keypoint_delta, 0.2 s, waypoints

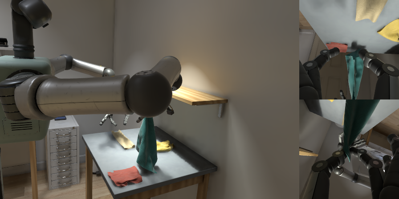R 8 249 931, -34 64 69, -65 37 -67, 0, tips 0 -8 146, 23 77 145, 0 7 148, -23 77 145. L -142 412 1158, 26 80 -54, 90 0 43, 37, tips 0 28 145, 23 -103 129, 0 -26 146, -23 -103 129. Base. Camera 560, 2 22 98, 100 -7 0

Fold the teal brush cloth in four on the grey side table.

R494494501495486508492484510t500528483i500501500m500458470r500501500 L499501504505496495497495491t500500500i500500500m500499500r500501501 B500500500
